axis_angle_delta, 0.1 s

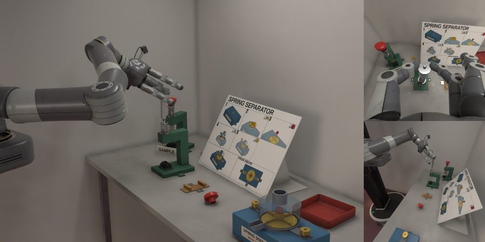R 672 -136 1146, 75 -31 -58, -35 -93 4, 24, tips 0 -24 175, 30 95 176, 0 23 178, -30 94 177. Base. Camera -627 -1369 1528, 72 64 -27, 65 -76 -3

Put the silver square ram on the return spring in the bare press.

position: 0.0 0.0 -0.5; rotation: -0.12 -0.99 -0.01 0.7; gripper: 0.9; thumb: 0.0 1.9 -0.8; index: 0.0 0.0 0.0; middle: 0.0 -3.1 -1.4; ring: 0.0 0.0 0.0
